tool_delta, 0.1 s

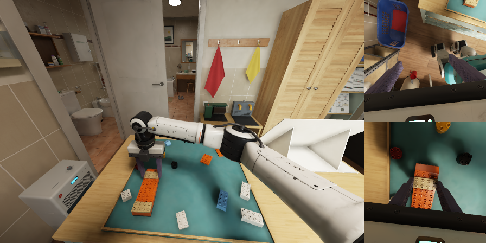R -134 455 357, 0 100 0, 100 0 -4, 63. L -330 176 -37, 0 100 0, 94 0 34, 128. Base. Head -20 29. Camera 501, 0 48 88, 100 0 0

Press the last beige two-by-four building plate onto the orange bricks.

R500500500500500500511 L500500500 B500500500 E501500
